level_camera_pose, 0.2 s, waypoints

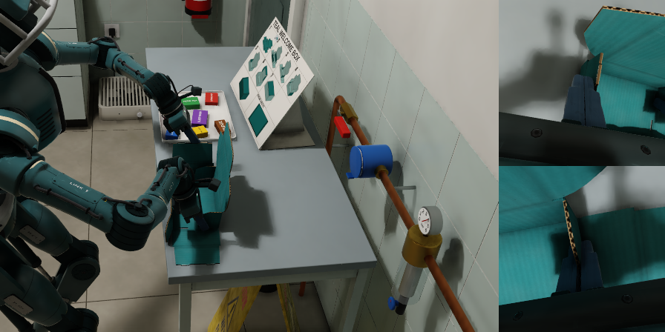R -37 1151 1242, 39 92 7, 16 0 -99, 2. L -71 1053 1475, 57 82 -12, 11 -22 -97, 0. Base. Camera 1948, 5 60 80, 100 -7 0
R491788560539592507516500401002 L482763619557582488511478403000 B500500500

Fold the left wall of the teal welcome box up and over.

R490791560537593506517500401000 L484763615566575497512486402028
